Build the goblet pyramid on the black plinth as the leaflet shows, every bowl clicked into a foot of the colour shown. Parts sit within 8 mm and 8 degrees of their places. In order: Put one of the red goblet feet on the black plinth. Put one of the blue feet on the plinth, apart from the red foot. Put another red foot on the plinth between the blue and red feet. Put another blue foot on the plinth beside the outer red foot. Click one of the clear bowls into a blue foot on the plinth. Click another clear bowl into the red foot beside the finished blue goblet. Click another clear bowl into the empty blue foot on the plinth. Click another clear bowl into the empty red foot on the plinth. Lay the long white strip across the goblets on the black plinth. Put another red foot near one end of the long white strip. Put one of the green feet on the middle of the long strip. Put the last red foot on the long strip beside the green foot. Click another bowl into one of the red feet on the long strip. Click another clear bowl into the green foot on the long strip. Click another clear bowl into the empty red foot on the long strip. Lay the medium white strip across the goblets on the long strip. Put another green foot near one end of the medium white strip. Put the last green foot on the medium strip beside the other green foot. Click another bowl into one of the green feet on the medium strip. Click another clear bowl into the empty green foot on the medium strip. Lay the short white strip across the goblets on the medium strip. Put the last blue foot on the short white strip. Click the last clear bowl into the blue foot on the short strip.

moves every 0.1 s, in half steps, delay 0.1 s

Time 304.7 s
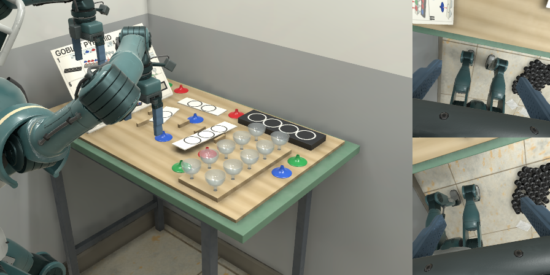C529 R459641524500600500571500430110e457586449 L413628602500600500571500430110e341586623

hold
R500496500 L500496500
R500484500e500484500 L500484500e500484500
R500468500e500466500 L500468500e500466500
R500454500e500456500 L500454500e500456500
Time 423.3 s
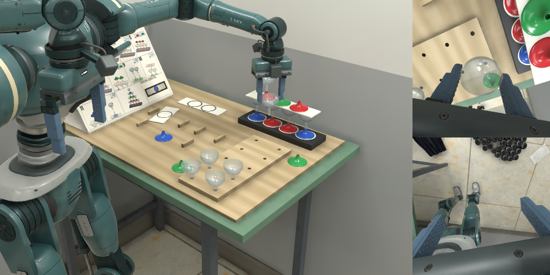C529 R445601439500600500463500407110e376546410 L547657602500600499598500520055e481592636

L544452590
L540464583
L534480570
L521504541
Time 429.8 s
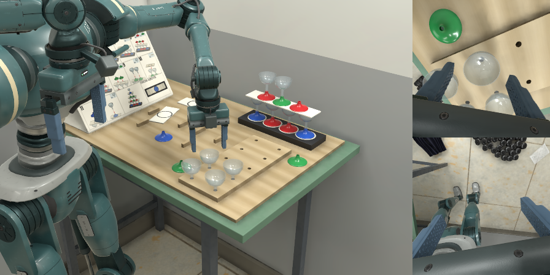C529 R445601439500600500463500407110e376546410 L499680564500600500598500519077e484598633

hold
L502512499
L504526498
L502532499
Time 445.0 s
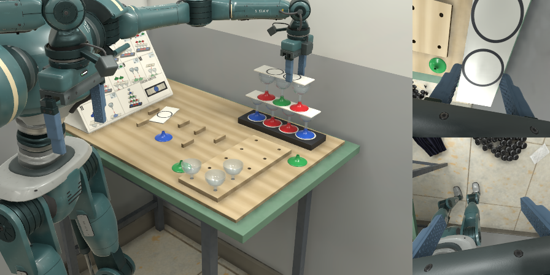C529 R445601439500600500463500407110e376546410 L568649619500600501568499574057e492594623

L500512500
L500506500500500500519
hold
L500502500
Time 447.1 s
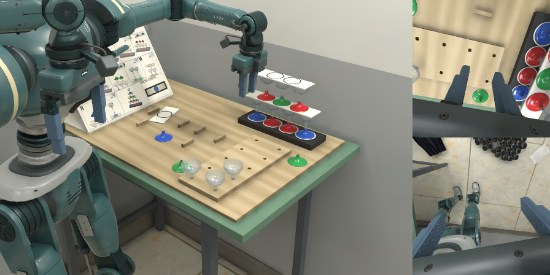C529 R445601439500600500463500407110e376546410 L526653596494600507568499573034e473594642

L413554453503500505500
L415552452503500505500
L415552452503500505500
L415552453503500505500e517510489
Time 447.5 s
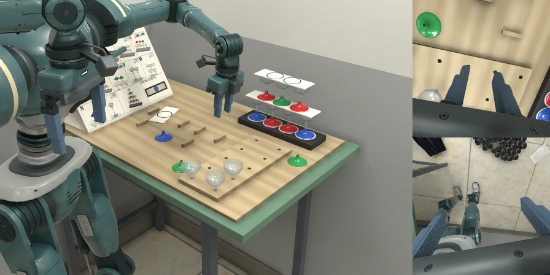C529 R445601439500600500463500407110e376546410 L507664586490599510568499573034e472596643

L415552453503500505500
L415550453503500505500
L417554457503500505500
L428554461502500504500
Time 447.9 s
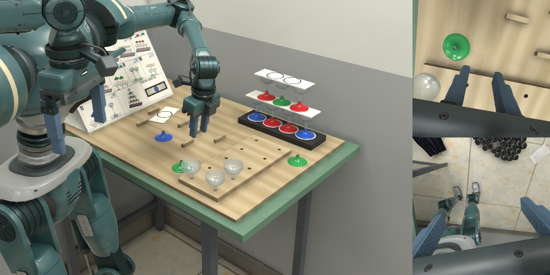C529 R445601439500600500463500407110e376546410 L489676576487598513568500573034e477600639

L455548474
L483538489501500502500
L497522499
hold
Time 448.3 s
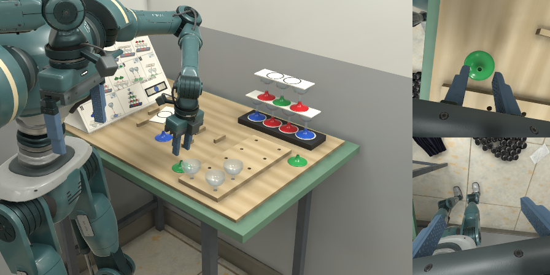C529 R445601439500600500463500407110e376546410 L478686570485598514568500573034e482606633

hold
L500500500
L500504500500500500496
L501520497
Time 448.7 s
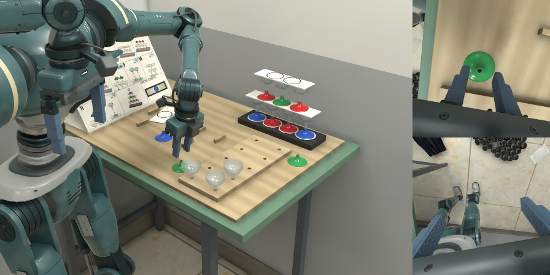C529 R445601439500600500463500407110e376546410 L478687570485598514568500573033e482607633

L503534496
L501536497
L500528500500500500477
L500516500
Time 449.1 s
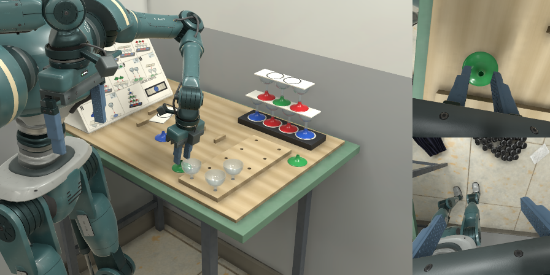C529 R445601439500600500463500407110e376546410 L478693570484598514568500573026e483609631

L500508500
hold
L500502500
hold
L500502500500500500497
L500500500
L500484500
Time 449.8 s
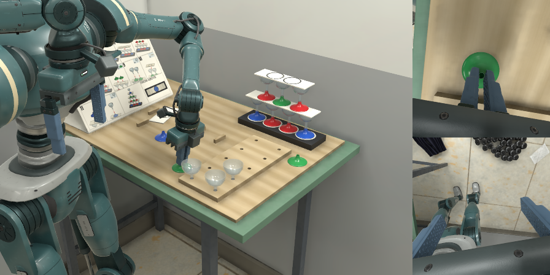C529 R445601439500600500463500407110e376546410 L478695570485598514568500573009e483610631

L504464503
L524446521500502500500
L548438541500506500500
L567438556500508500500
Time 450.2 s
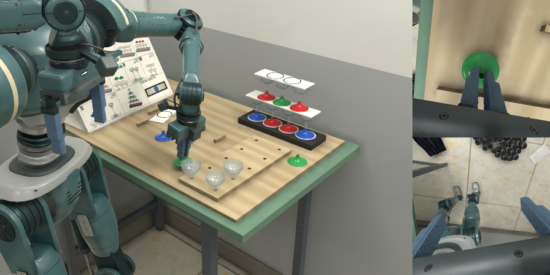C529 R445601439500600500463500407110e376546410 L480688571485598514568500573008e482607634

L575442563500510500500
L576446564500510500500
L576446565501510502500
L577446566501510502500
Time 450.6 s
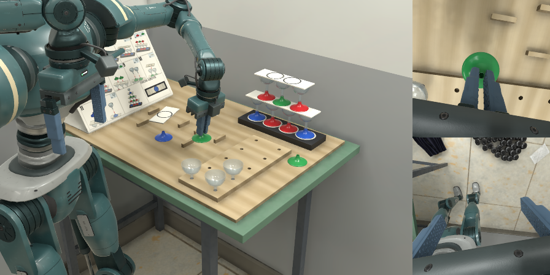C529 R445601439500600500463500407110e376546410 L496675584486598515573500568008e474599642

L579446565500508500500
L579446565502508499500
L579444565502510499500
L578446564502510499500
